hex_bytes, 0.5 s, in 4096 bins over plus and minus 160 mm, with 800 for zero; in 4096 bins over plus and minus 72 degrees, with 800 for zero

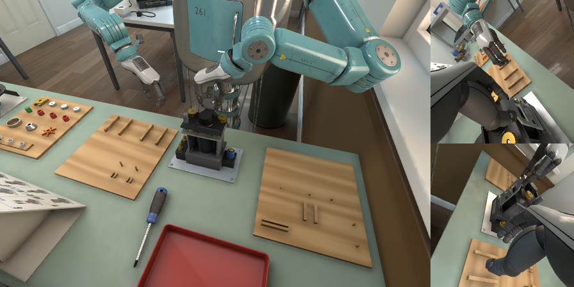R -199 424 585, 0 100 0, 78 0 -62, 43, tips 14 18 124, 21 75 125, 4 75 125. L -14 369 484, -2 100 0, 96 2 -28, 14, tips 16 -26 124, 16 -65 125, 7 -45 63. Base. Camera 567, 0 74 67, 100 -1 0

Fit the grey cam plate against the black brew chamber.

8008008008008008008E38008008008008008008008008007CD80C8448777CF7F2FFF80E7FD7FD800800800800800800800800800
